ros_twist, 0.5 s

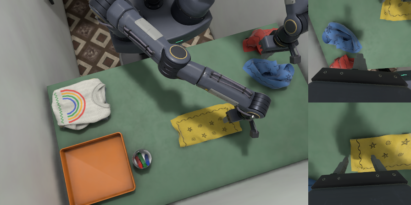R 578 177 34, 0 -1 -100, -3 -100 1, 71. L 393 331 172, 0 -1 -100, -17 -99 1, 0. Base. Camera 653 -196 984, -24 7 -97, 29 96 0

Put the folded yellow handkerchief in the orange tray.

right_twist: {linear: {x: 0.001, y: 0.001, z: -0.009}, angular: {x: 0.00, y: 0.00, z: 0.00}}
right_gripper: {position: 0.071}
left_twist: {linear: {x: 0.000, y: 0.000, z: 0.000}, angular: {x: 0.00, y: 0.00, z: 0.00}}
left_gripper: {position: 0.004}
cmd_vel: {linear: {x: 0.000, y: 0.000}, angular: {z: 0.000}}
